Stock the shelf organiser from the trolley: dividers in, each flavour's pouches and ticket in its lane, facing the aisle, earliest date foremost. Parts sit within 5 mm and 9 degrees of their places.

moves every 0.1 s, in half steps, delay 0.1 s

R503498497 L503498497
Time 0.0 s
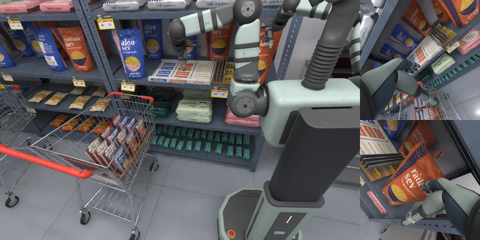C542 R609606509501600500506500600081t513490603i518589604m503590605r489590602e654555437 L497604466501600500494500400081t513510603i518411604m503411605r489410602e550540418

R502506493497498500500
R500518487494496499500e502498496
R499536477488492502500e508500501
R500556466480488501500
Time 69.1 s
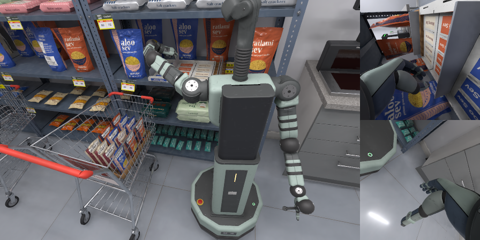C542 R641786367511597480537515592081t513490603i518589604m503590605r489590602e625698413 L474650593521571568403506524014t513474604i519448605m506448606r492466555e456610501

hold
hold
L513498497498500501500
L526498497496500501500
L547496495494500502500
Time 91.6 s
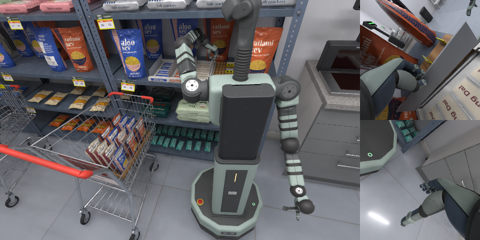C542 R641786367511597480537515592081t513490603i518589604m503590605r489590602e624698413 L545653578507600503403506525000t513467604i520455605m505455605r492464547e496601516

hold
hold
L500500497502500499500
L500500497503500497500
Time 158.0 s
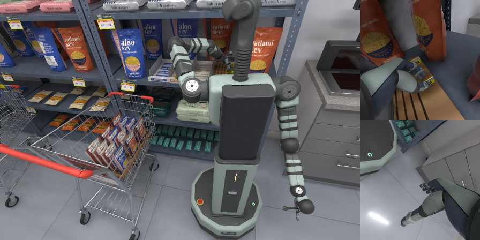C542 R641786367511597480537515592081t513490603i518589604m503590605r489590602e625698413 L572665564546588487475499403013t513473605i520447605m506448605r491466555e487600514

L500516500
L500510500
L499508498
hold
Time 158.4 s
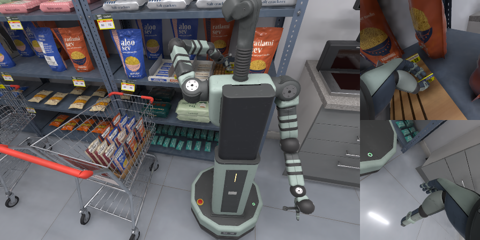C542 R641786367511597480537515592081t513490603i518589604m503590605r489590602e625698413 L573668565546588487475499403013t513473605i520447605m506448605r491466555e488601515

hold
Lt500498500i500501500m500501500
Lt500495500i500504500m500505500
Lt500495500
Lt500495500i500504500m500505500
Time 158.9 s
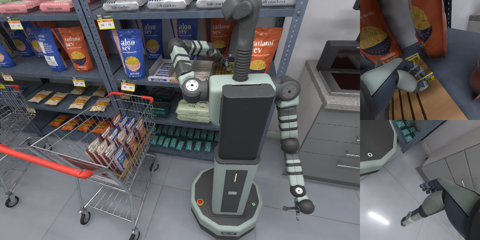C542 R641786367511597480537515592081t513490603i518589604m503590605r489590602e625698413 L572669565546588487475499403008t513471605i520449605m506450605r491466555e488601515

Lt500495500i500504500m500505500
Lt500495500i500504500m500505500
Lt500499500i500505500m499500500
Lt500500499i500505500
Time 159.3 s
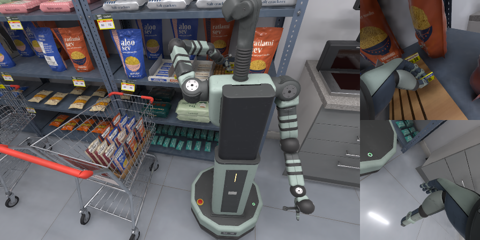C542 R641786367511597480537515592081t513490603i518589604m503590605r489590602e625698413 L572669565546588487475499403001t513467605i520454605m506454606r491466555e487601515

Lt500494498i499501499m499504498
Lt501488496i498502498m500506497r500500498
Lt501485495i498503498m500507497
Li499504498r500500497
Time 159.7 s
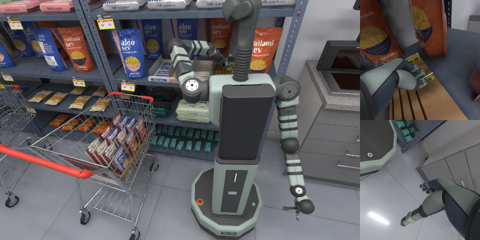C542 R641786367511597480537515592081t513490603i518589604m503590605r489590602e625698413 L572669565546588487475499403000t513466605i520454605m505455605r491466554e487601515

Lt501488496i499505498
L500498497m499507497r500500498
Lr500500498
hold
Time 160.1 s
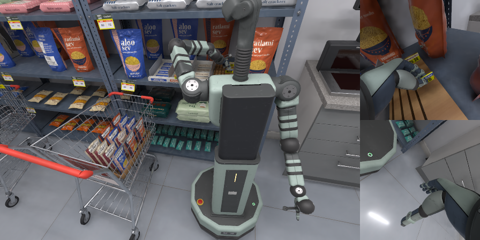C542 R641786367511597480537515592081t513490603i518589604m503590605r489590602e625698413 L573669565546588487475499403000t513466605i520454605m505455606r491466552e488601515

Lr500500498
L499496498
L499490498r500499498
L499474498
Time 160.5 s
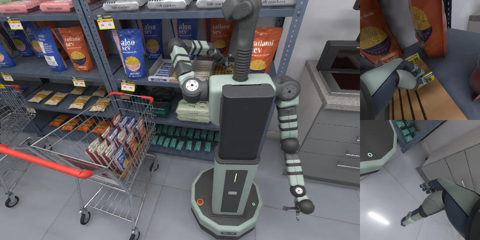C542 R641786367511597480537515592081t513490603i518589604m503590605r489590602e625698413 L573668565546588487475499403000t513466605i520454605m505455606r491466549e488601515

L499456498
L495442497r500499498e491476486
L483430496e482472481
L462434492e466472474
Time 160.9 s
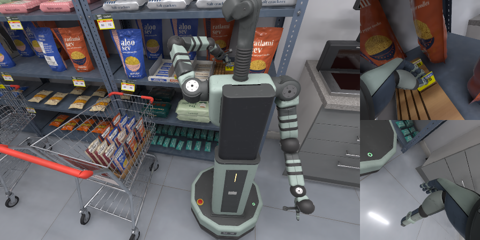C542 R641786367511597480537515592081t513490603i518589604m503590605r489590602e624698413 L571657565546588487475499403000t513466605i520454605m505455606r491465547e486596512

L433450488503500500500e441482466
L409470484
L395480483504500499500
L391486481
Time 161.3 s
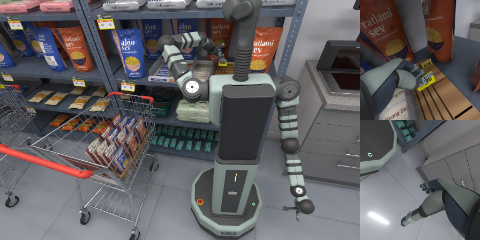C542 R641786367511597480537515592081t513490603i518589604m503590605r489590602e625698413 L554649562546588489475501403000t513466605i520454605m505455606r491465547e470594503

L390486480502500499500
L390486480503500500500
L391486481503500500500
L392486483504500499500
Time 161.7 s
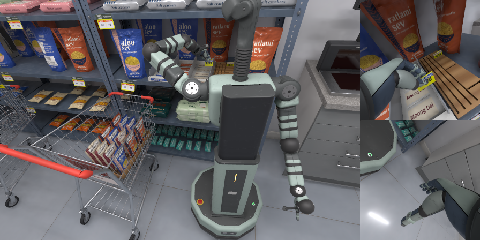C542 R641786367511597480537515592081t513490603i518589604m503590605r489590602e625698413 L530646557547588491475503403000t513466605i520454605m505455606r491465547e452598489

L392486483e436544439
L391490484503500500500
L391494491
L392498501
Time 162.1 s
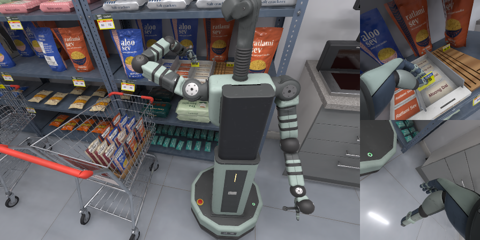C542 R641786367511597480537515592081t513490603i518589604m503590605r489590602e624698413 L507644554548588493475506403000t513466605i520454605m505455605r491465547e440608477

L392502511500500500500
L393506515
L393510515
L392508517
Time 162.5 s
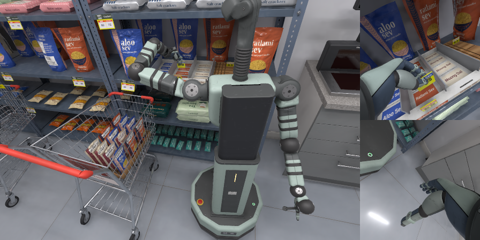C542 R641786367511597480537515592081t513490603i518589604m503590605r489590602e624698413 L483646557548587493475506403000t513466605i520454605m505455605r491465547e437613472

L393508518
L396508519
L398510517
L405512517
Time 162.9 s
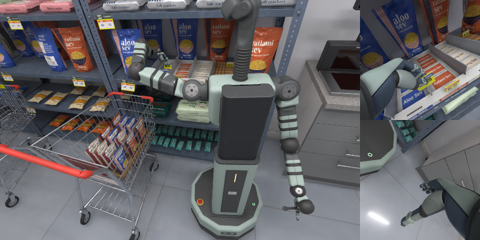C542 R641786367511597480537515592081t513490603i518589604m503590605r489590602e624698413 L460649560548587493475506403000t513466605i520454605m505455605r491465547e438611474

L418520514500500500500
L444532510500500497500
L470546504499500496500
L488546502
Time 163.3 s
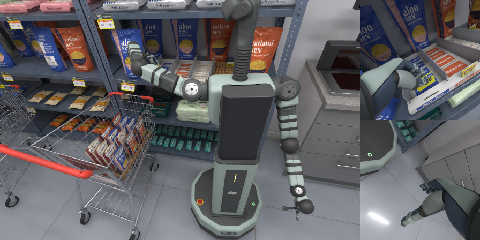C542 R641786367511597480537515592081t513490603i518589604m503590605r489590602e624698413 L447656562550586493475506403000t513466605i520454605m505455606r491465547e441611479

L498536501499500498500
L503520500
hold
hold
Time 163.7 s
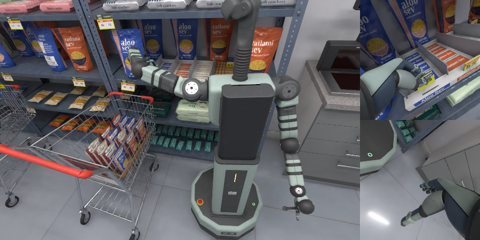C542 R641786367511597480537515592081t513490603i518589604m503590605r489590602e624698413 L446661562550586492475506403000t513466605i520454605m505455605r491465547e440613480

Lm500508496r500499500
hold
hold
hold
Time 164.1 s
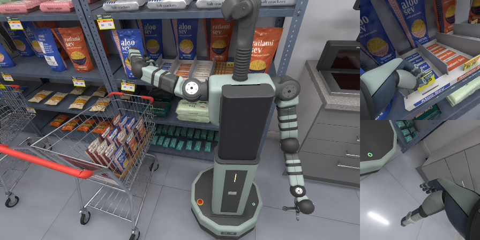C542 R641786367511597480537515592081t513490603i518589604m503590605r489590602e624698413 L446661562550586492475506403000t513466605i520454605m506455605r491464547e440613480

L504498499
L507498499
L504498499
hold
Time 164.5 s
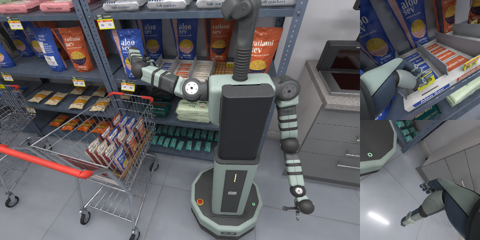C542 R641786367511597480537515592081t513490603i518589604m503590605r489590602e624698413 L447661562551586492475506403000t513466605i520454605m506455605r491464547e440613480

hold
L502500499499500498500
L502504496499502498500t500488496i499504499
L502508496499506498500
L501508494497508500500
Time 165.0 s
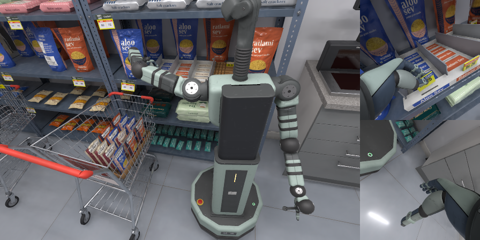C542 R641786367511597480537515592081t513490603i518589604m503590605r489590602e624698413 L447662562551585491474505404000t513466605i520454605m506456605r491464547e440614480

L501508494497506500500
L502506496497504500500
hold
hold
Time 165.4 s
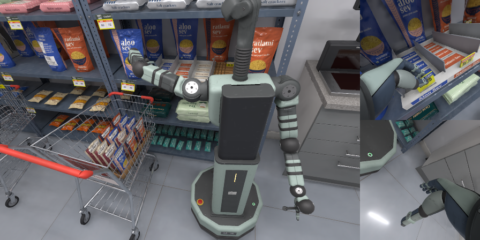C542 R641786367511597480537515592081t513490603i518589604m503590605r489590602e624698413 L447663561551585487470504405000t513466605i520454606m506456605r491464547e441613482

hold
L503500497504502499500
L505504496506506498500
L502508496
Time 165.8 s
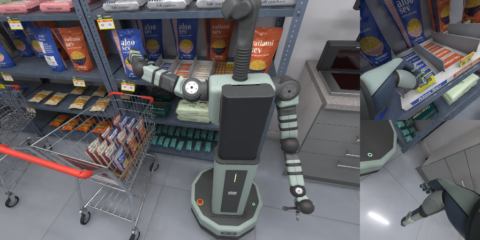C542 R641786367511597480537515592081t513490603i518589604m503590605r489590602e624698413 L447664561552585488468506405000t513466605i520454606m506456605r491464547e441614482

L502508499502502499500
L500506500
L500504500501500502500
L502506499501500507500
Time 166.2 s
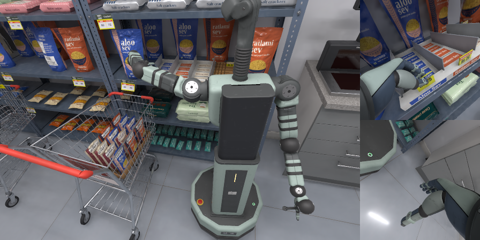C542 R641786367511597480537515592081t513490603i518589604m503590605r489590602e624698413 L446666561552585488467507406000t513466605i520454606m506456605r491464547e441615482

L505508496502500512500
L507510496503500510500
L506512498504500507500
hold
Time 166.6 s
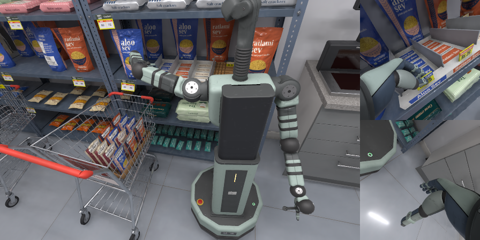C542 R641786367511597480537515592081t513490603i518589604m503590605r489590602e624698413 L447668561546588490467506406000t513466605i520454606m506456605r491464547e440615480

L502502499
hold
hold
Lt500494498i500503499m499504498
Lt499500500i500501500m500501500
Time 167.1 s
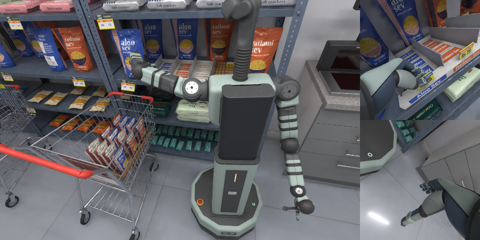C542 R641786367511597480537515592081t513490603i518589604m503590605r489590602e624698413 L447668561545589490467507406000t513466605i520454606m506456605r491464547e440615480

Lt500501500i500499500m500499500
hold
Lt500500499i500498500m500499500
Lt500501500m500498500
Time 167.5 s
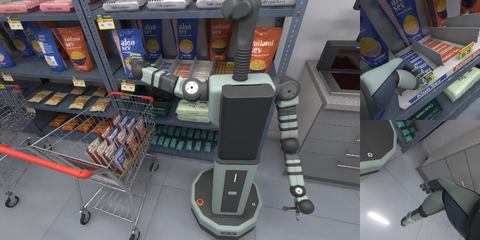C542 R641786367511597480537515592081t513490603i518589604m503590605r489590602e624698413 L447669561545589490467506406002t514468605i520452606m506454606r491464547e440615480

Lt500505500i500495500m500495500
Lt499508500i500494500m500493500r500501504
Lt499506500i500496500m499495500r500502505
Lt499503500i500499500r500502506
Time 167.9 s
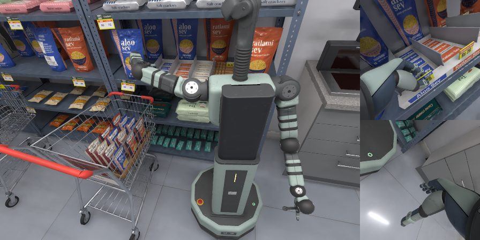C542 R641786367511597480537515592081t513490603i518589604m503590605r489590602e624698413 L447669561545589490467506406009t513471605i520449606m506450606r491464548e440615480

Lr500501505
hold
L502494499
L502488499
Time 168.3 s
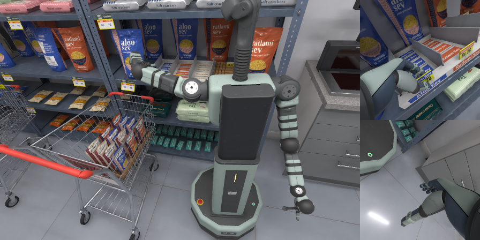C542 R641786367511597480537515592081t513490603i518589604m503590605r489590602e624698413 L447669561545588490467506406014t512474605i520447606m505447606r491466555e440615480

L502476499
L503462497500498500500r500500501
L504456499500494500500e502492499
L506456501499492498500
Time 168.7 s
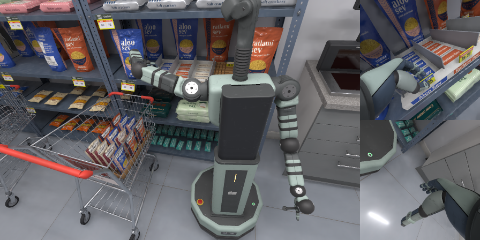C542 R641786367511597480537515592081t513490603i518589604m503590605r489590602e624698413 L447663561546588491468507406014t512474605i520447606m505447606r491466555e440613479

L504462502497490497500
L504472502499490498500
L503484500
L503492500500498500500
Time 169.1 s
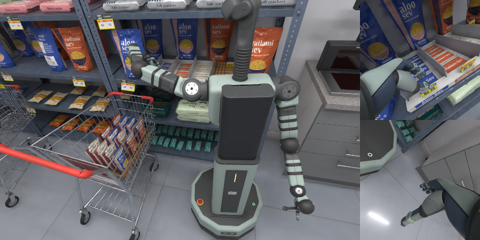C542 R641786367511597480537515592081t513490603i518589604m503590605r489590602e624698413 L448656561547588493474506404014t512474605i520447606m505447606r491466556e440612478

hold
hold
hold
L512500498
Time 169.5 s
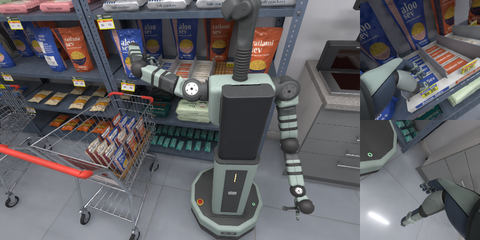C542 R641786367511597480537515592081t513490603i518589604m503590605r489590602e624698413 L448656562547588493475506403014t512474605i520447606m505447606r491466556e440612479

L526500500
L545498501501500502500
L565496500501500504500
L584498501499500506500
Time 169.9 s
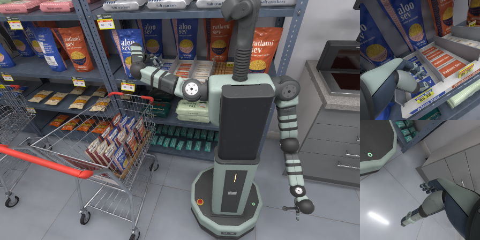C542 R641786367511597480537515592081t513490603i518589604m503590605r489590602e624698413 L456656562546588493475506403014t512474605i520447606m505447606r491466556e439613476

L599498501499500506500
L606500503501500504500
L608500504502500506500
L609500503501500507500
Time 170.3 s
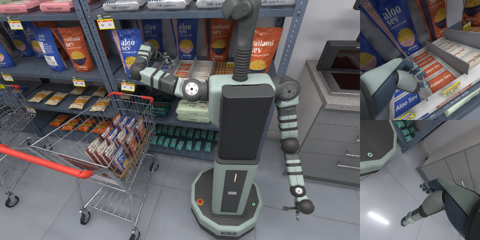C542 R641786367511597480537515592081t513490603i518589604m503590605r489590602e624698413 L478656563542590493474505403014t512474605i520447606m505447606r491466556e439613476

L608500502499500506500
L608500502501500504500
L606500503501500504500
L609500506499500506500
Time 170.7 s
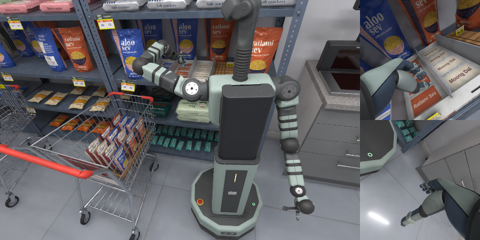C542 R641786367511597480537515592081t513490603i518589604m503590605r489590602e624698413 L501656564538592493474504403014t512474605i520447606m505447606r491466556e444607483

L609498509499500506500
L608500512501500507500e554472556
L606498516
L605498520501500504500
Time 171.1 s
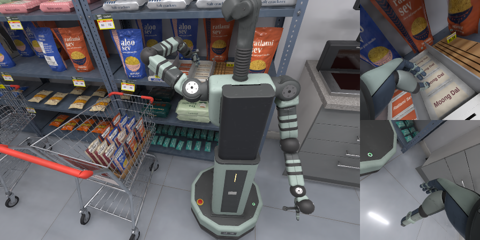C542 R641786367511597480537515592081t513490603i518589604m503590605r489590602e624698413 L523656567534594493474502403014t512474605i520447606m505447606r491466556e456601495

L603496524501500504500
L604498525499500506500
L604498525499498506500
L604498525502498506500
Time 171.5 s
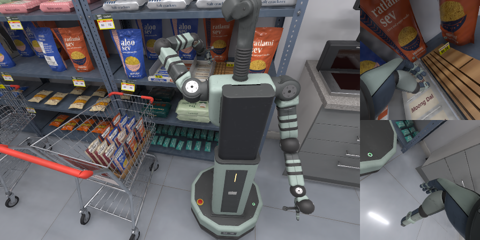C542 R641786367511597480537515592081t513490603i518589604m503590605r489590602e624698413 L545656574530595493475501403014t512474605i520447606m505447606r491466556e475595507

L601498525502500506500
L601498525501500504500
L600500524501500504500e606508524
L589504525501500504500e599518519
